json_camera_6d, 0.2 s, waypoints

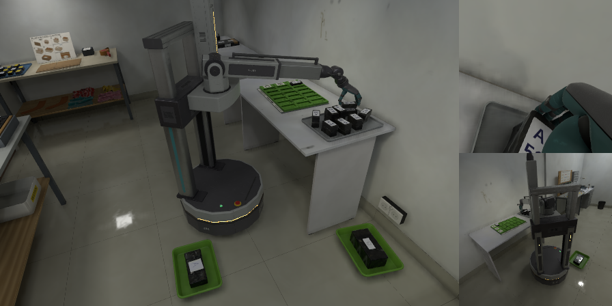R 739 -311 1724, 7 82 57, 100 -2 -9, 87, tips 16 -4 122, 21 98 121, 4 97 123, -13 96 119, -28 93 102. Base. Camera 1587, -8 -82 -57
{"arm": {"position": [0.739, -0.311, 1.724], "rotation": [0.066, -0.573, 0.817, 0.995, -0.020, -0.094], "gripper": 0.087, "thumb": [0.016, -0.004, 0.122], "index": [0.021, 0.098, 0.121], "middle": [0.004, 0.097, 0.123], "ring": [-0.013, 0.096, 0.119], "little": [-0.028, 0.093, 0.102]}, "base": [0.000, 0.000, 0.000]}

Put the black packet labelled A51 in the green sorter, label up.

{"arm": {"position": [0.716, -0.333, 1.749], "rotation": [0.014, -0.570, 0.821, 0.997, -0.050, -0.051], "gripper": 0.072, "thumb": [0.016, 0.010, 0.123], "index": [0.021, 0.091, 0.123], "middle": [0.004, 0.095, 0.123], "ring": [-0.012, 0.092, 0.120], "little": [-0.028, 0.093, 0.102]}, "base": [0.000, 0.000, 0.000]}
